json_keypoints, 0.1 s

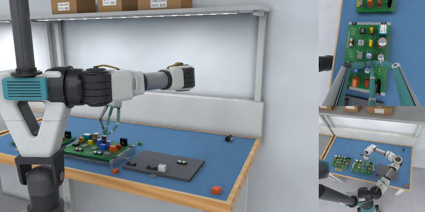R 503 -92 98, -5 31 -95, 69 -68 -26, 0, tips 0 -2 199, 4 4 199, -4 4 199. Base. Camera -931 -492 599, 97 9 -25, 9 -100 -2
{"arm": {"points": [508.4, -129.6, 211.4, 496.1, -85.3, 100.1, 509.9, -98.9, 95.0], "thumb": [0.0, -2.2, 198.6], "index": [3.9, 4.4, 199.5], "middle": [-4.4, 4.1, 199.1]}, "base": [0.0, 0.0, 0.000]}

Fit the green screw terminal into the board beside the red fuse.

{"arm": {"points": [544.2, -196.5, 201.4, 532.0, -135.9, 98.1, 542.5, -150.9, 90.0], "thumb": [0.0, 0.8, 197.6], "index": [-1.2, 0.3, 197.5], "middle": [-0.4, 0.6, 197.1]}, "base": [0.0, -0.1, 0.000]}
